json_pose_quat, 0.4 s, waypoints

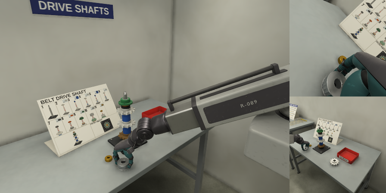R 513 416 18, 0 -1 -100, 89 45 0, 48, tips 15 16 122, 24 79 123, 6 79 123, -8 28 64, -17 31 56. Base. Camera -82 680 560, 79 -51 -33, -55 -84 -1
{"arm": {"position": [0.513, 0.416, 0.018], "rotation": [0.003, 0.522, 0.853, -0.003], "gripper": 0.048, "thumb": [0.015, 0.016, 0.122], "index": [0.024, 0.079, 0.123], "middle": [0.006, 0.079, 0.123], "ring": [-0.008, 0.028, 0.064], "little": [-0.017, 0.031, 0.056]}, "base": [0.000, 0.000, 0.000]}

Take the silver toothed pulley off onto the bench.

{"arm": {"position": [0.512, 0.416, 0.018], "rotation": [0.003, 0.522, 0.853, -0.006], "gripper": 0.055, "thumb": [0.015, 0.011, 0.122], "index": [0.024, 0.083, 0.123], "middle": [0.006, 0.084, 0.123], "little": [-0.016, 0.031, 0.058]}}
